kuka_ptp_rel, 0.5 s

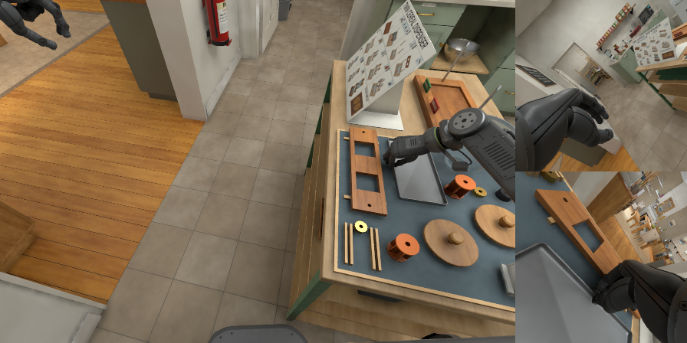R joints 47 57 -45 62 100 -69 -90, 554 -418 24, 18 -12 -98, 25 97 -7, 0, tips 12 34 104, 21 43 106, 5 43 104, -8 34 48, -18 34 44. L joints 114 73 -91 96 102 -52 -9, 572 329 383, 36 -11 -93, -79 50 -36, 16, tips 13 -25 105, 20 -53 105, 5 -54 106, -8 -34 55, -18 -33 50. Torso joints 778. Base. Head -2 52. Camera 129 -3 560, 61 -2 -79, -4 -100 0

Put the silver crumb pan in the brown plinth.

R: PTP_REL {A1 5.41, A2 1.09, A3 -0.91, A4 9.15, A5 -2.02, A6 -3.70, A7 10.30}
L: PTP_REL {A1 0.04, A2 0.03, A3 0.04, A4 -0.05, A5 0.07, A6 -0.07, A7 -0.07}
L: GRIP(16.7)
